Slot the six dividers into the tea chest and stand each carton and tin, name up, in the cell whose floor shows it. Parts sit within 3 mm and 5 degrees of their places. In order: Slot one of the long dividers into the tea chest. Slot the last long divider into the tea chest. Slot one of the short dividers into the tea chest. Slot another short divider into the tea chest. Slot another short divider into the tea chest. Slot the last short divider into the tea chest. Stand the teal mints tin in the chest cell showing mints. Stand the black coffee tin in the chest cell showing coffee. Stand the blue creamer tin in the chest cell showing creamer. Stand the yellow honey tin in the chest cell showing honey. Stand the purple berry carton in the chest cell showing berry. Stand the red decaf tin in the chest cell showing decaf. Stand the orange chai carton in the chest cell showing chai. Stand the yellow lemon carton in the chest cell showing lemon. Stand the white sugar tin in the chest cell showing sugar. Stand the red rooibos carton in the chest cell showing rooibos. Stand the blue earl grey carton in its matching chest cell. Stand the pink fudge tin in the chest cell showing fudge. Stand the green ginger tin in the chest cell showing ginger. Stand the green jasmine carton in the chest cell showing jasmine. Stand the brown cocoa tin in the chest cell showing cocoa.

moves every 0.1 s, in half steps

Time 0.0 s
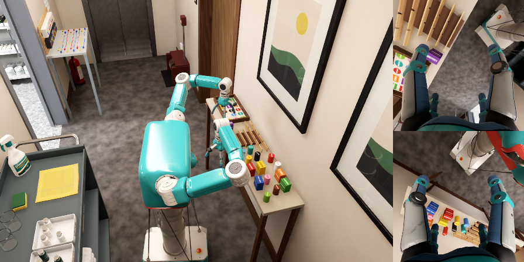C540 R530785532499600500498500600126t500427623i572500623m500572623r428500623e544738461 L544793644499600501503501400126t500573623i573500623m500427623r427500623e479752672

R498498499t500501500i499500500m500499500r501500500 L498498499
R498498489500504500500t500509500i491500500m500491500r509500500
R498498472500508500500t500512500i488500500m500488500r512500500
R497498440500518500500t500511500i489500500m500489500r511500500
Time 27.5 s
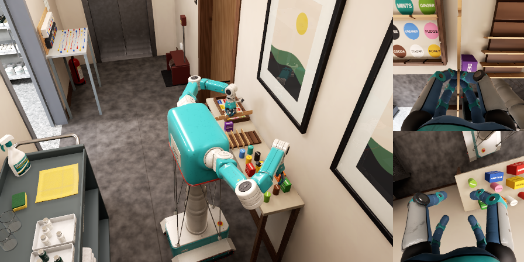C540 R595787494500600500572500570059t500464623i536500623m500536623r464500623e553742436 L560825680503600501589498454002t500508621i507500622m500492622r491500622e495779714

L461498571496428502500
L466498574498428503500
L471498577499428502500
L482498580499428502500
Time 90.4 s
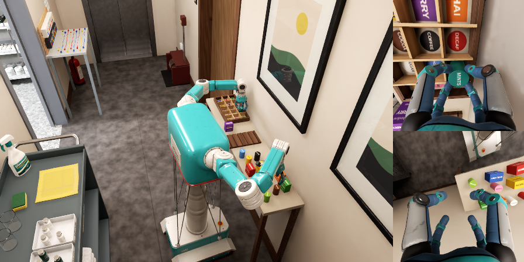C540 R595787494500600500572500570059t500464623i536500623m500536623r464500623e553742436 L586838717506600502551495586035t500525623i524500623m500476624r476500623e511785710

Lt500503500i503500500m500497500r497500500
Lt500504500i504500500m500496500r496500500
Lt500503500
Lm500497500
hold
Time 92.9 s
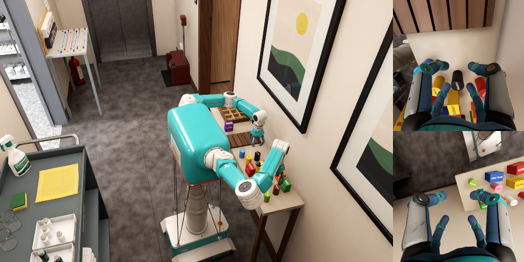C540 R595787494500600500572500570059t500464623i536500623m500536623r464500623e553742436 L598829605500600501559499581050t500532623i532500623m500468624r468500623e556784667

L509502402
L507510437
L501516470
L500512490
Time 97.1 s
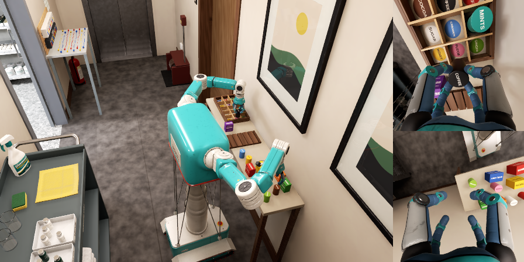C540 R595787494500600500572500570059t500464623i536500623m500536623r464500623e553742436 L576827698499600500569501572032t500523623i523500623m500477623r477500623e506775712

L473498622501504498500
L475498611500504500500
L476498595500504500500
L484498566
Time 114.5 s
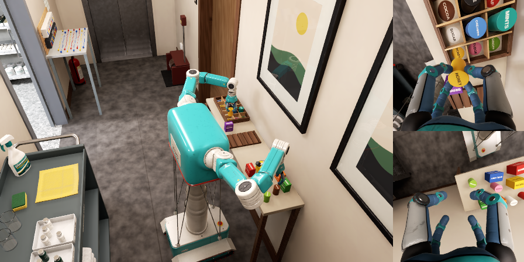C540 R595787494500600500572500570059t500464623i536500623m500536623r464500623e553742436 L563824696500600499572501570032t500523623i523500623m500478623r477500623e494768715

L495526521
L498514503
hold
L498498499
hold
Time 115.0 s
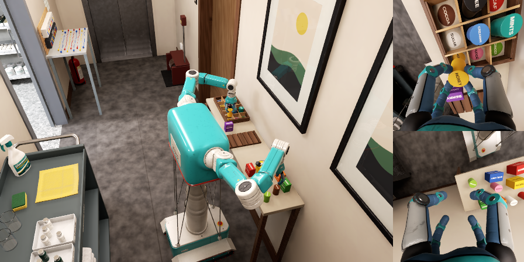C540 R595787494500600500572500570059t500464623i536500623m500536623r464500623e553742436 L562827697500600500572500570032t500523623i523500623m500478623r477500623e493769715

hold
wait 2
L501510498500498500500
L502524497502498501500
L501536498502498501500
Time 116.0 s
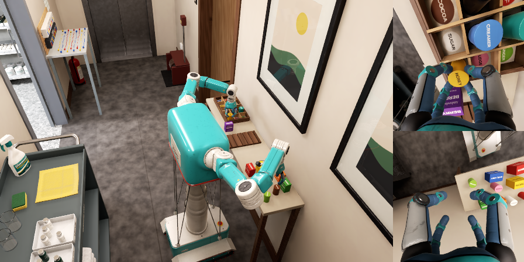C540 R595787494500600500572500570059t500464623i536500623m500536623r464500623e553742436 L563838697499600501571500571033t500524623i523500623m500477623r477500623e494774715

Lt500501500i501500500m500499500r499500500
Lt500502500i502500500m500498500r498500500
Lt500503500i503500500m500497500r497500500
L498498499t500504500i504500500m500496500r496500500
Lt500503500m500496500r496500500
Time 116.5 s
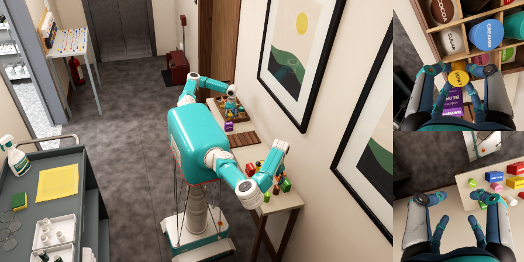C540 R595787494500600500572500570059t500464623i536500623m500536623r464500623e553742436 L563838697499600501571500571041t500528623i527500623m500473623r473500623e494774715

Lt500501500
Lm500498500
Lt500501500
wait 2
L500484500
L498466496500498500500
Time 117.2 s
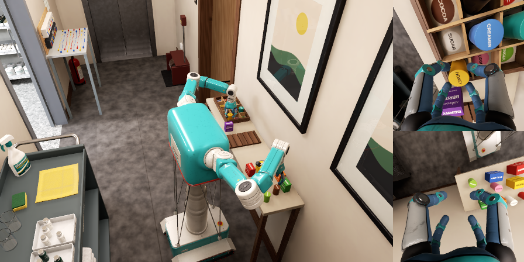C540 R595787494500600500572500570059t500464623i536500623m500536623r464500623e553742436 L563837697499600501571500571045t500529623i529500624m500471624r471500623e494774715

L495446482500494500500
L493438461500488500500t500504500i504500500m500496500r496500500
L485458429500482500500t500512500i513500500m500487500r487500500
L482484405498478499500t500512500r487500500
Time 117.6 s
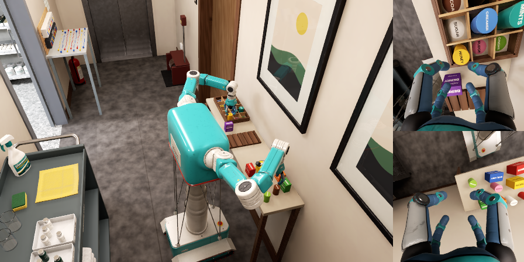C540 R595787494500600500572500570059t500464623i536500623m500536623r464500623e553742436 L562827691500600501566500575049t500532623i531500624m500469624r469500624e495770715

L482500405498480499500
L486506421500484500500
L491512450500490500500
L494516477497494501500
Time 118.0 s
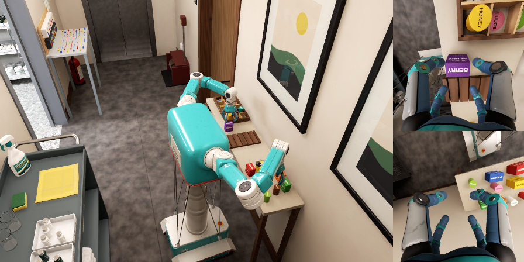C540 R595787494500600500572500570059t500464623i536500623m500536623r464500623e553742436 L559828671500600501555499584070t500542623i541500624m500459624r458500623e501773714

L497512491
L499504497500500500500
L500498500
hold
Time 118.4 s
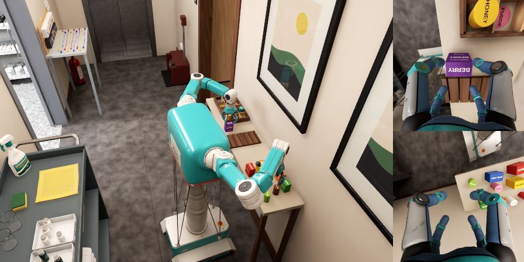C540 R595787494500600500572500570059t500464623i536500623m500536623r464500623e553742436 L558830670500600500554500584070t500542623i541500623m500458624r458500623e501775714

hold
L502514501
L503530499500502500500t500496500i496500500m500504500r504500500
L503534499t500495500i495500500m500505500r505500500
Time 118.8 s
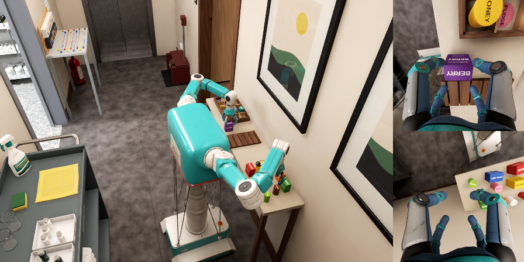C540 R595787494500600500572500570059t500464623i536500623m500536623r464500623e553742436 L559835670500600500555500584067t500540623i540500624m500460624r459500623e501776713

L500528500t500495500i495500500m500505500r505500500
L498514499t500495500i494500500m500506500r505500500
L498502499t500495500i494500500m500506500r506500500
Lt500495500i494500500m500506500r506500500
Lt500500501i499500500m500501500r502500500
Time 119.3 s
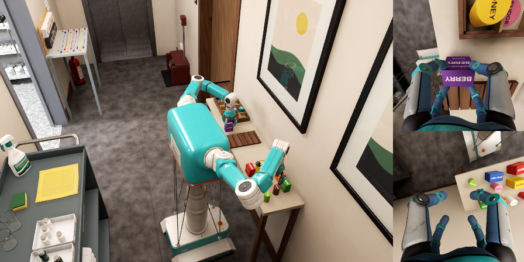C540 R595787494500600500572500570059t500464623i536500623m500536623r464500623e553742436 L559838670500600500555500584055t500534623i534500624m500465624r465500624e502779713

Lt500497499i494500498m500506498r505500498
Lt500493498i488500497m500511497r511500497
Lt500490497i484500495m500515495r514500496
hold
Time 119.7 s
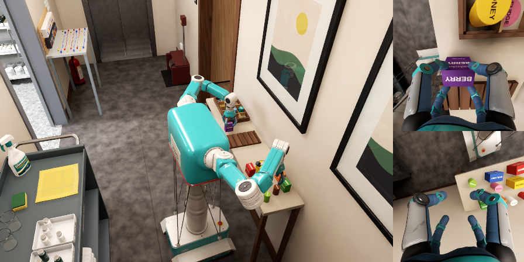C540 R595787494500600500572500570059t500464623i536500623m500536623r464500623e553742436 L559838670500600500555500584052t500533623i533500623m500468623r467500623e502779713

L499494502
L499482502
L499462502500498500500
L500430507500490500500
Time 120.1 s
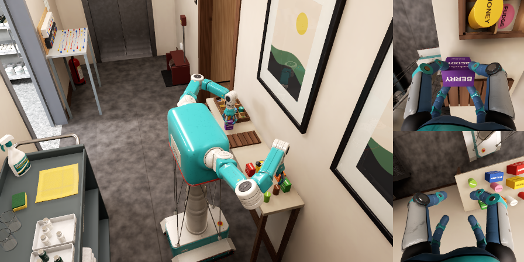C540 R595787494500600500572500570059t500464623i536500623m500536623r464500623e553742436 L559832671500600500553500585051t500533623i532500623m500468623r468500623e501777713

L501408520500478500500
L502410550500458500500
L505430581500438500500
L509460603500430500500
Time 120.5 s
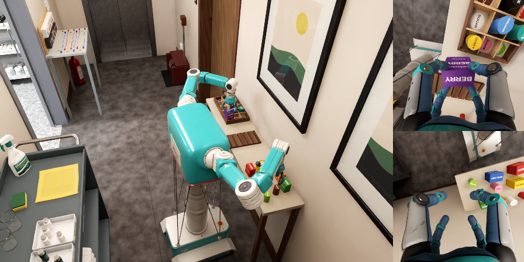C540 R595787494500600500572500570059t500464623i536500623m500536623r464500623e553742436 L560815684500600500519500598051t500533623i532500623m500468623r468500623e496767714

L511482614500430500500
L512494617500430500500
L511498619500430500500
L509500618500430500500
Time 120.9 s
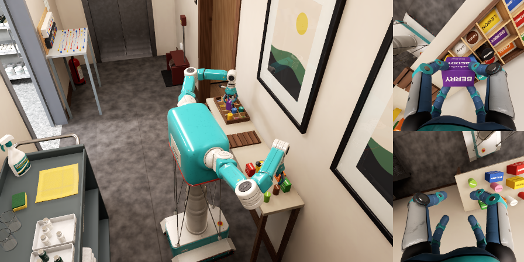C540 R595787494500600500572500570059t500464623i536500623m500536623r464500623e553742436 L562814710500600500466500594051t500533623i532500623m500468623r468500623e491765715

L509500618500430500500
L512502617500430500500
L511508614500432500500
L508528598500440500500
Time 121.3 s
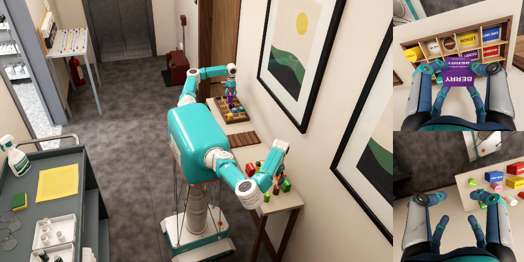C540 R595787494500600500572500570059t500464623i536500623m500536623r464500623e553742436 L565816735500600499423500564051t500533623i532500623m500468623r468500623e495767715

L505544571502454501500
L502542540502474501500i487501496m501512497r512501497
L501530516
L501514503501500498500
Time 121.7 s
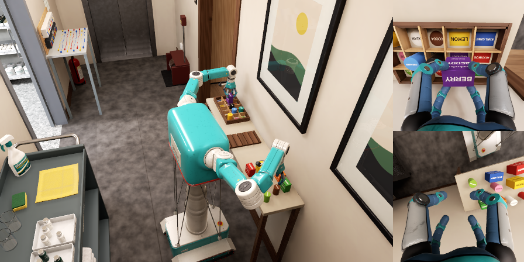C540 R595787494500600500572500570059t500464623i536500623m500536623r464500623e553742436 L565825743499600500414500551051t500533623i532500623m500468623r468500623e500771714

hold
L498496499
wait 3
Lt500491497i487501496m501513496r512501496
Li487501496m501513497r512501497
Li487501496m501513497r512501497
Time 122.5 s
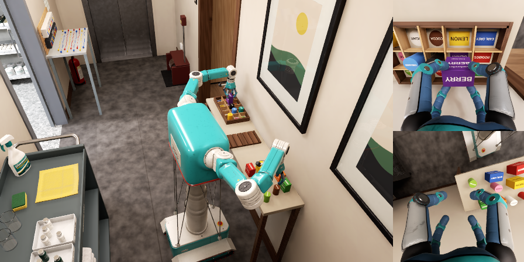C540 R595787494500600500572500570059t500464623i536500623m500536623r464500623e553742436 L565825743500600500414500551051t500532623i532500623m500468623r468500623e499771714

Li487501496m501513497r512501497
L498500499i487501496m501513497r512501497
L497510501502500501500i487501496m501513496r512501496
L496522499i487501496m502513496r512501496
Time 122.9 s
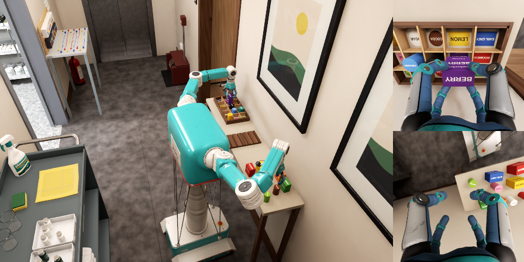C540 R595787494500600500572500570059t500464623i536500623m500536623r464500623e553742436 L565826743500600500414499551051t500532622i532500623m500468623r468500623e499772714

L496536499503500499500i487501496m502513496r512501496
L497544501503500499500i487501496m502513496r512501497
L500534500i487501496m502513497r512501497
L500522500t500494499i490501498m501510498r509501498
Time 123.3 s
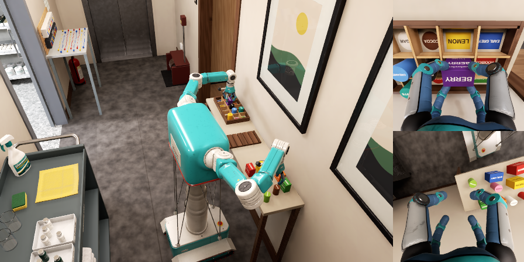C540 R595787494500600500572500570059t500464623i536500623m500536623r464500623e553742436 L565834743499600502414499551051t500532622i532500623m500468623r468500623e499775714

Lt500498499i496500499m500503499r503500499
L498500499t500501500i501500500m500499500r499500500
Lt500502500i502500500m500498500r498500500
Lt500503500i503500500m500497500r497500500
Lt500503500i503500500m500497500r497500500
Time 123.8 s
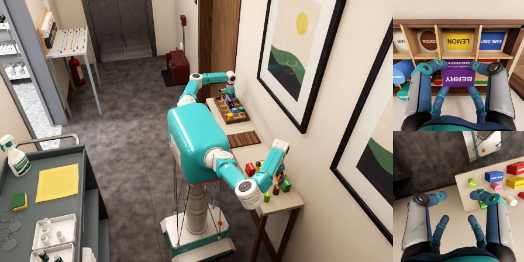C540 R595787494500600500572500570059t500464623i536500623m500536623r464500623e553742436 L565836743500600502414499551058t500536623i535500623m500465623r465500623e499776714

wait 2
Li501500500m500498500
Li501500500r499500500
Lm500499500
Lt500501500i501500500
hold
L498494499
L497480498
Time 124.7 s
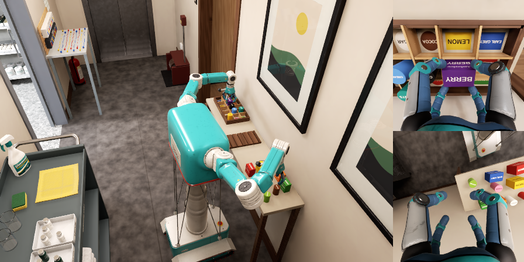C540 R595787494500600500572500570059t500464623i536500623m500536623r464500623e553742436 L565835743499600502414499551062t500538623i538500623m500462623r463500623e499776714

L493460493500504500500i499500500m500501500e491474503
L479436471500522500500t500496500i494500499m500506499r506500499
L461422444500540500500t500499500i499500500m500501500r501500500
L440436418500554500500t500497500i495500499m500505499r505500500
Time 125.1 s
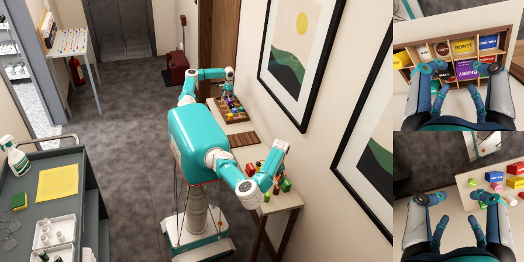C540 R595787494500600500572500570059t500464623i536500623m500536623r464500623e553743436 L559822734500600502427499568058t500536623i535500623m500465623r465500623e491768715

L428462400499562502500t500501500i502500500m500498500r498500500
L422476391499566502500r498500500
L421482388499566502500
L422484387497566501500
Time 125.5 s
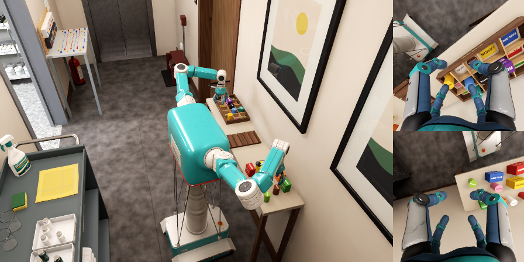C540 R595787494500600500572500570059t500464623i536500623m500536623r464500623e553743436 L542817710500600502468498595059t500537623i536500623m500464623r464500623e473756713

L423484389497564501500
L430486401497558501500
L440488413497550501500
L459490440497536501500
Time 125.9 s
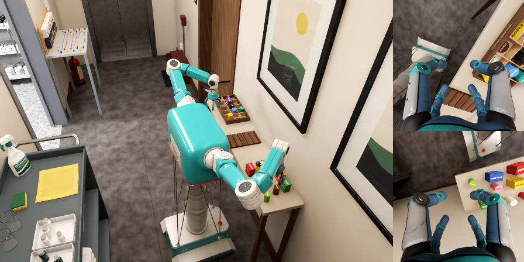C540 R595787494500600500572500570059t500464623i536500623m500536623r464500623e553743436 L528814690500600500508500600060t500537623i537500623m500463623r463500623e461744706

L474494463497522501500
L490496483500510500500
hold
hold
hold
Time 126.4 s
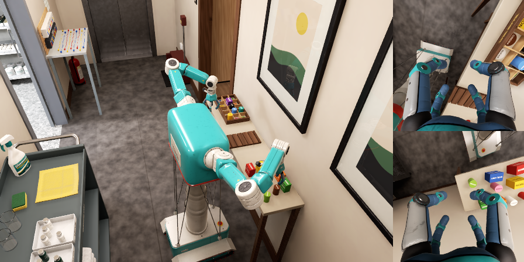C540 R595787494500600500572500570059t500464623i536500623m500536623r464500623e553743436 L526814687500600500515500599060t500537623i537500623m500463623r463500623e459742705

B499500500
B492500496
B479500489
L492496497 B465501481
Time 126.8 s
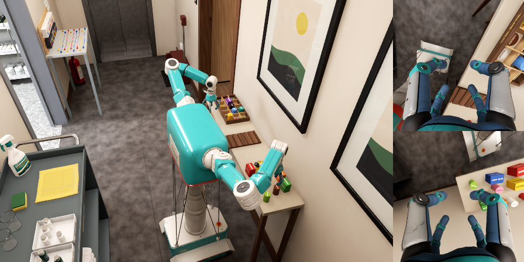C540 R591788492500600500572501569059t500464623i536500623m500536623r464500623e547743434 L524814686499600500516500599060t500537623i537500623m500463623r463500623e456742704

B454500475
R492496497 B446500472
B443500466
R498498499 B446500466
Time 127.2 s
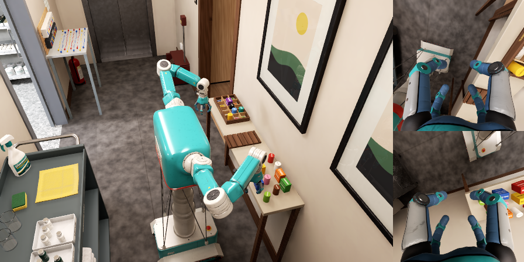C540 R563787479500600500577500564059t500464623i536500623m500536623r464500623e516743425 L509814677500600500522500597060t500537623i537500623m500463623r463500623e443742700

B452499467
B462499471
B475500477
B491500482
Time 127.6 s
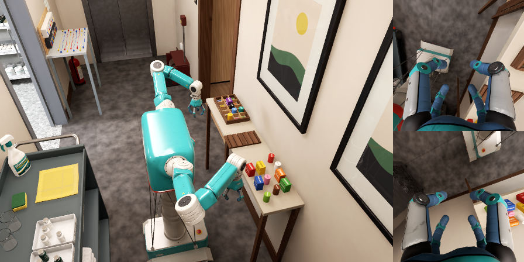C540 R541787469501600500581500559059t500464623i536500623m500536623r464500623e492742418 L499814670500600500528500596060t500537623i537500623m500463623r463500623e436742697

B508500483
B524501475
B538501463
B548500450
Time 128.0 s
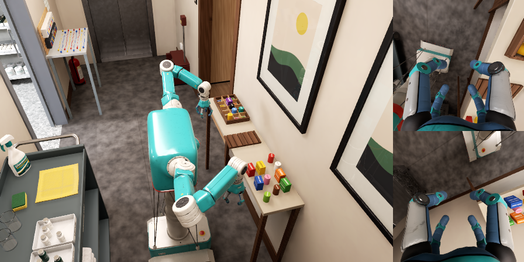C540 R545787464500600500585500553059t500464623i536500623m500536623r464500623e491742416 L517814667500600500535500594060t500537623i537500623m500463623r463500623e456742699

L503498499 B553500442
L503498499500502500500 B553499442
B546499448
B535498462
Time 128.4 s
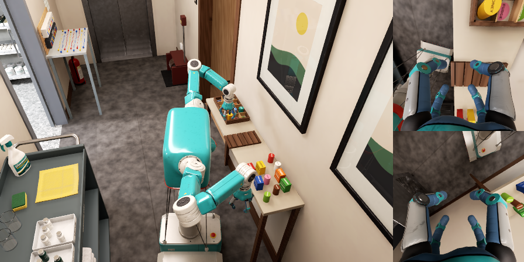C540 R551788455500600500592500538059t500464623i536500623m500536623r464500623e489743417 L558814660500600500551500586060t500537623i537500623m500463623r463500623e501742701

L493496500 B520497483
R494496501 L490496500500498500500
hold
hold
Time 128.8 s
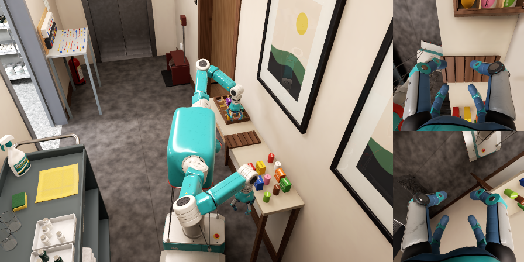C540 R552787454500600500594500535059t500464623i536500623m500536623r464500623e490743417 L565814658500600500553500585060t500537623i537500623m500463623r463500623e511742701

hold
hold
hold
hold
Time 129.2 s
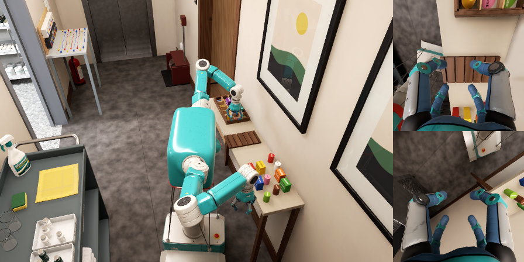C540 R553787454500600500593500536059t500464623i536500623m500536623r464500623e491743417 L565814658500600500553500585060t500537623i537500623m500463623r463500623e510742701

hold
hold
hold
L509500487t500496500i496500500m500504500r504500500 B500500500
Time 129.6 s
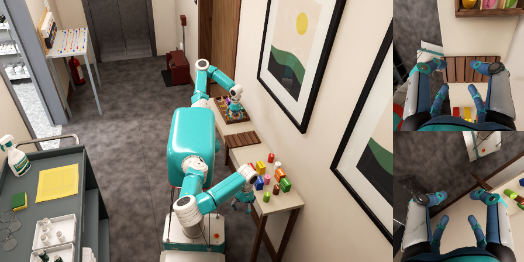C540 R552787454500600500593500536059t500464623i536500623m500536623r464500623e490743417 L565814658500600500553500585060t500537623i537500623m500463623r463500623e510742701

L523506470499502497500
L546514444499504494500t500496500i496500500m500504500r504500500
L566520421497506493500i496500500m500504500r504500500
L576522407497506491500t500494499i491500498m500509498r509500498
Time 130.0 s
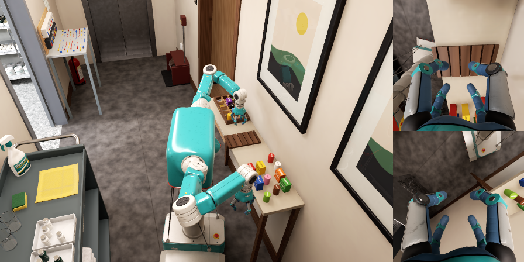C540 R552787454500600500593500536059t500464623i536500623m500536623r464500623e490743417 L574817646503600499555499583051t500533623i532500623m500468623r468500623e528757703

L578522400500506490500t500499500i498500500m500502500r501500500
L579524399500506490500t500495499i494500499m500506499r506500499
L580526397497508491500t500502501i504500501m500496501r496500501e612560424
L579526399497508491500
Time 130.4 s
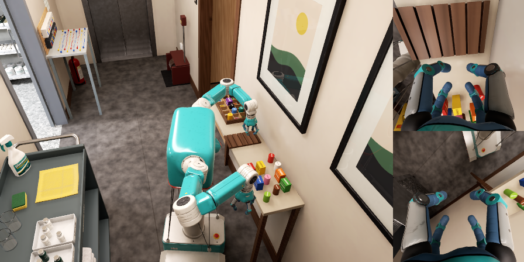C540 R552787454500600500593500536059t500464623i536500623m500536623r464500623e490742417 L593823625509600498559496581043t500529622i527500622m500473622r472500622e556775690

L579524399498506489500r496500501
L579524399498506492500
L578524400498508492500
L569522409500508490500
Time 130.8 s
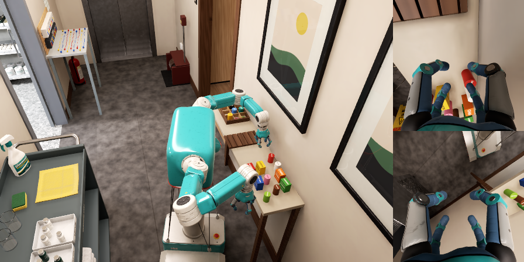C540 R552787454500600500593500536059t500464623i536500623m500536623r464500623e490742417 L611829602516599497563493577049t500531623i532500623m500468623r469500623e573783670

L559518424498506492500
L542512446497504493500
L524506468
L510502485
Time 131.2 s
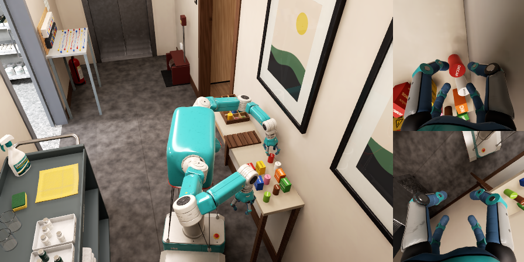C540 R552787454500600500593500536059t500464623i536500623m500536623r464500623e490742417 L621833590520598496565490575049t500531623i532500623m500468623r469500623e579785657

hold
hold
hold
hold
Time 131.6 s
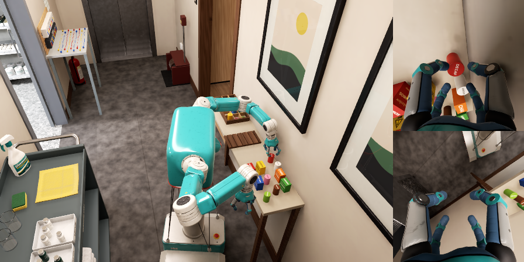C540 R552787454500600500593500536059t500464623i536500623m500536623r464500623e490742417 L621833589520598496565490575049t500531623i532500623m500468623r469500623e579785656

L497514501
L498532499t500496500i497500500m500503500r504500500
L498536499t500495500i496500500m500504500
L500528500t500495500m500504500r504500500
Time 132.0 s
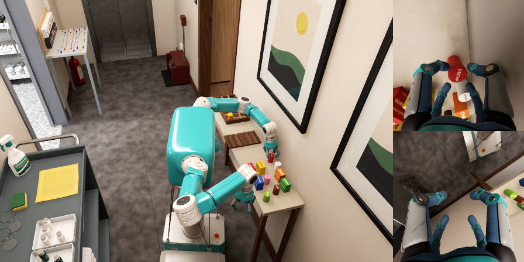C540 R552787454500600500593500536059t500464623i536500623m500536623r464500623e490742417 L621839589520598496565490575045t500528623i530500623m500470623r471500623e579788656

L499514502t500495500i496500500m500504500r504500500
L497504501t500495500i496500500m500504500r504500500
Lt500495500i496500500m500504500r504500500
Lt500495500i496500500m500504500r504500500
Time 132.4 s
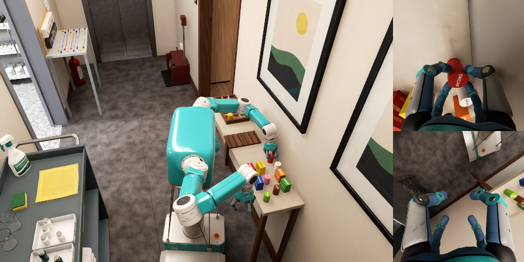C540 R552787454500600500593500536059t500464623i536500623m500536623r464500623e490742417 L621841589520598496565490575035t500523623i526500623m500474623r475500623e578789656

Lt500500499i498500500m500499500r504500500
Lt500497499i497500499m500503499r503500499
Lt500493497i492500497m500509497r507500497
Lt500490496i487500495m500514495r512500495
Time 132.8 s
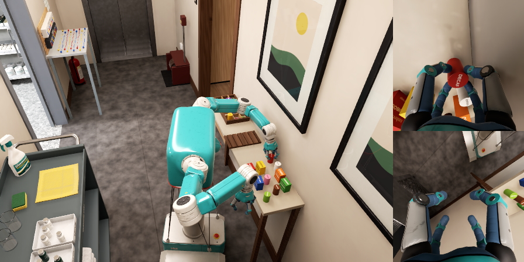C540 R552787454500600500593500536059t500464623i536500623m500536623r464500623e490742417 L621841589520598496565490575034t500522623i525500623m500475623r477500623e578789656

L500494500t500490496i487500495m500514495r513500495
L500480500r512500495
L499460502
L496428509500498500500
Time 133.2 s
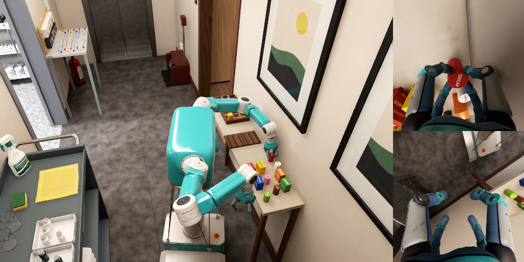C540 R552787454500600500593500536059t500464623i536500623m500536623r464500623e490742417 L621837589520598496565490575032t500521623i524500623m500475623r477500623e579787656

L493402522501496498500
L484408552500494500500
L476428585500492500500
L469458609502490501500
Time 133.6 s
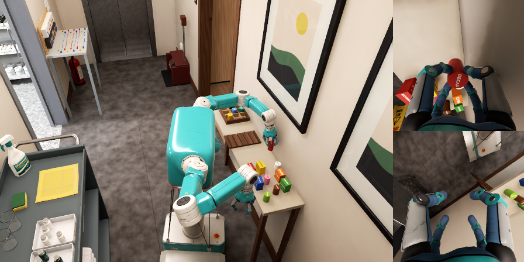C540 R552787454500600500593500536059t500464623i536500623m500536623r464500623e490742417 L618819600521598496561490578032t500521623i524500623m500475623r478500622e576778666

L468484618502490501500
L466496620500490500500
L466498620500490500500
L467498623500488500500
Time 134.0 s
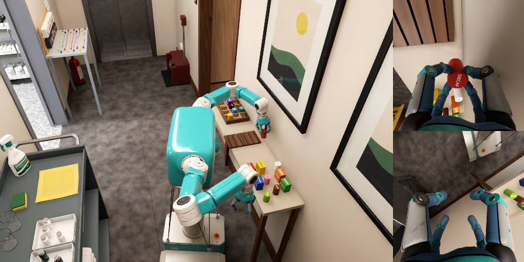C540 R552787454500600500593500536059t500464623i536500623m500536623r464500623e490742417 L611817627521598498555490583032t500521623i524500623m500475623r478500622e560774687

Re499500502 L466498620502488501500e405460571
L466498620502490501500
L466498620500490500500
L467498623500490500500
